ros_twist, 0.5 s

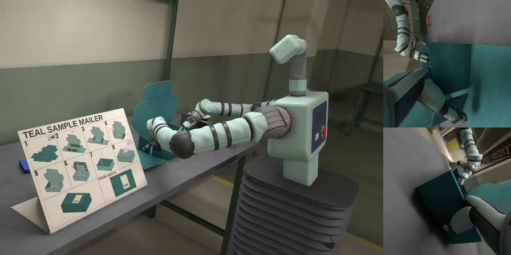R 604 -52 801, 30 19 -93, -2 98 20, 4, tips 13 34 103, 17 50 104, 3 51 105. L 611 185 812, 64 -4 -77, 10 99 3, 81, tips 14 6 104, 18 -89 104, 3 -89 106. Base. Camera -279 1414 1441, 47 -82 -32, -84 -53 14

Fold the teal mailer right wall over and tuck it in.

right_twist: {linear: {x: 0.000, y: 0.000, z: 0.000}, angular: {x: 0.00, y: 0.00, z: 0.00}}
right_gripper: {position: 0.000}
right_thumb: {thumb_x: 0.000, thumb_y: 0.000, thumb_z: 0.000}
right_index: {index_x: 0.000, index_y: 0.000, index_z: 0.000}
right_middle: {middle_x: 0.000, middle_y: 0.000, middle_z: 0.000}
left_twist: {linear: {x: -0.050, y: 0.008, z: 0.145}, angular: {x: -0.02, y: -0.38, z: 0.43}}
left_gripper: {position: 0.081}
left_thumb: {thumb_x: 0.000, thumb_y: 0.008, thumb_z: 0.000}
left_index: {index_x: 0.000, index_y: 0.000, index_z: 0.000}
left_middle: {middle_x: 0.000, middle_y: 0.000, middle_z: 0.000}
cmd_vel: {linear: {x: 0.000, y: 0.000}, angular: {z: 0.000}}
